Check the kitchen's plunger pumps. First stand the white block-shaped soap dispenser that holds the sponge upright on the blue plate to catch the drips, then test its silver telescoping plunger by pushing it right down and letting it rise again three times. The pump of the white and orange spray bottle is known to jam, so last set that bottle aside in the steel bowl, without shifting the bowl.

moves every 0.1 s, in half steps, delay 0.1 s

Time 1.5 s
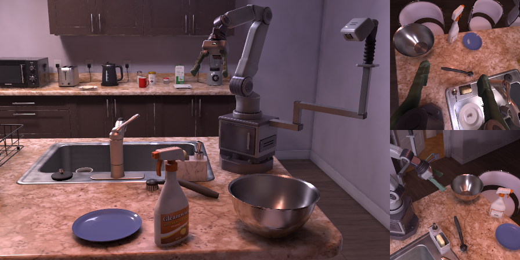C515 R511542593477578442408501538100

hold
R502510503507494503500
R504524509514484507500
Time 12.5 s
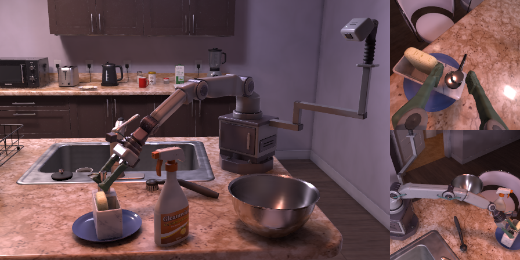C515 R430614525439570464450500586049

R501432502
R503448505
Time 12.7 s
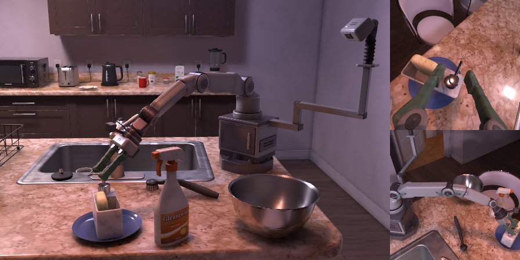C515 R430606525438570464450500586037

R502470503
hold
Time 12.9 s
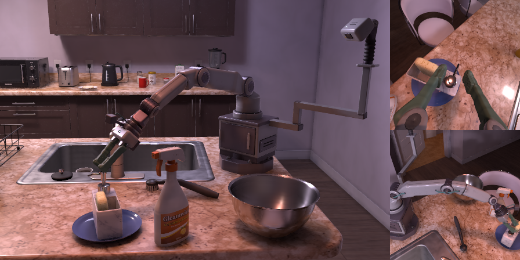C515 R430601525439570464450501586036

hold
R500500500500500500464
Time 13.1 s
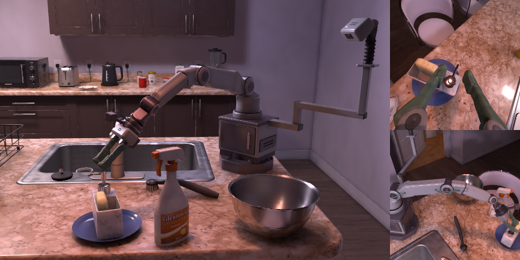C515 R430601525439570464450500586036

hold
hold
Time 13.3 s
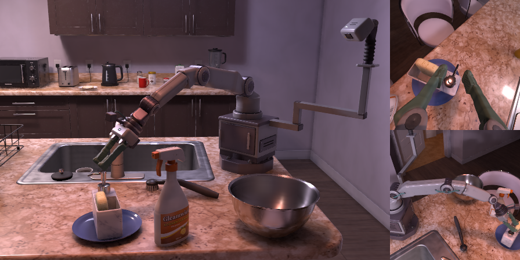C515 R430601525439570464450501586019

hold
hold
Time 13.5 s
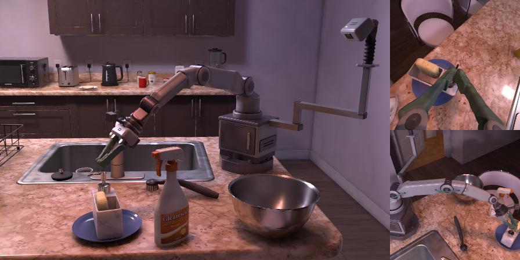C515 R430601525439570464450501586000

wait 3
R500502500
hold
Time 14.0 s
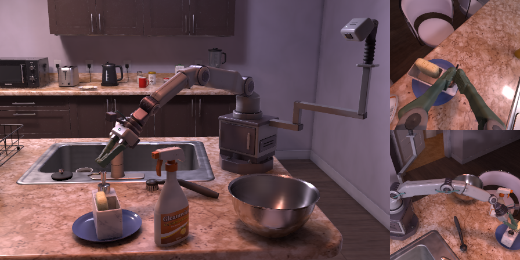C515 R430601525439570464450501586000

hold
R500512500
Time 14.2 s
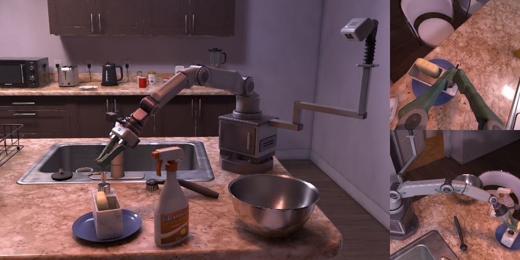C515 R430601525439570464450501586000

R500522500
R501530502
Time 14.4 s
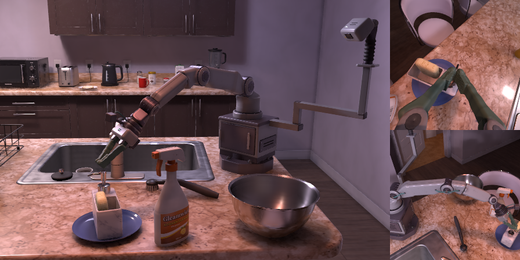C515 R430602525439570464450500586000

R503532501
R504540502
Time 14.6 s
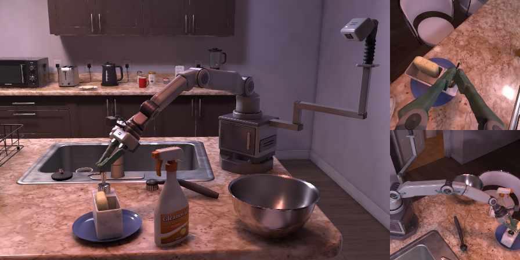C515 R430605525438570463450501586000

R505544504
R505538504
